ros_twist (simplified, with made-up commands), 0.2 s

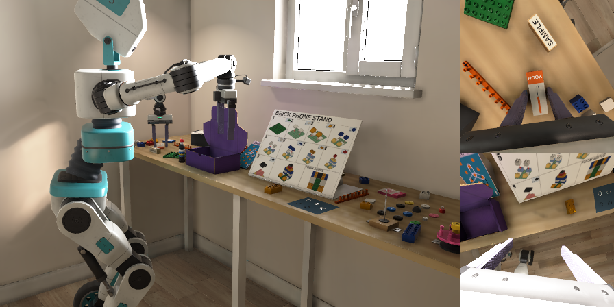R 466 -208 199, 0 0 -100, 0 -100 0, 128. L 316 558 13, 0 0 -100, -100 10 0, 51. Base. Camera 28 -1780 480, 27 94 -21, 96 -28 1

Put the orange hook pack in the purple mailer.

right_twist: {linear: {x: 0.000, y: 0.000, z: 0.000}, angular: {x: 0.00, y: 0.00, z: 0.00}}
right_gripper: {position: 0.128}
left_twist: {linear: {x: 0.000, y: -0.002, z: 0.000}, angular: {x: 0.00, y: 0.00, z: 0.00}}
left_gripper: {position: 0.048}
cmd_vel: {linear: {x: 0.000, y: 0.000}, angular: {z: 0.00}}
